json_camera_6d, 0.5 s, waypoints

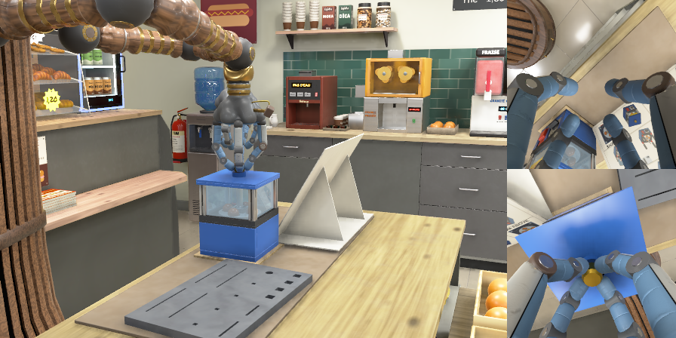R -36 -12 1451, 0 98 18, -100 0 2, 20, tips 0 -19 178, 20 -1 178, 2 21 178, -19 1 177. L -53 -83 1754, 0 98 18, 41 -16 90, 56, tips 0 38 179, 38 0 179, 0 -38 179, -38 0 179. Base. Camera 493, -1 -98 -18
{"right": {"position": [-0.036, -0.012, 1.451], "rotation": [-0.018, 0.178, -0.984, -1.000, 0.001, 0.019], "gripper": 0.020, "thumb": [0.000, -0.019, 0.178], "index": [0.020, -0.001, 0.178], "middle": [0.002, 0.021, 0.178], "ring": [-0.019, 0.001, 0.177]}, "left": {"position": [-0.053, -0.083, 1.754], "rotation": [-0.911, -0.069, 0.408, 0.413, -0.163, 0.896], "gripper": 0.056, "thumb": [0.000, 0.038, 0.179], "index": [0.038, 0.000, 0.179], "middle": [0.000, -0.038, 0.179], "ring": [-0.038, 0.000, 0.179]}, "base": [0.000, 0.000, 0.000]}

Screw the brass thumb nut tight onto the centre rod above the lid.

{"right": {"position": [-0.036, -0.013, 1.451], "rotation": [-0.822, 0.104, -0.560, -0.570, -0.145, 0.809], "gripper": 0.005, "thumb": [0.000, 0.003, 0.165], "index": [-0.010, 0.001, 0.158], "middle": [-0.001, -0.010, 0.158], "ring": [0.010, -0.002, 0.158]}, "left": {"position": [-0.053, -0.082, 1.754], "rotation": [-0.914, -0.068, 0.400, 0.406, -0.162, 0.899], "gripper": 0.056, "thumb": [0.000, 0.038, 0.179], "index": [0.037, 0.000, 0.178], "middle": [0.000, -0.038, 0.179], "ring": [-0.037, 0.000, 0.178]}, "base": [0.000, 0.000, 0.000]}
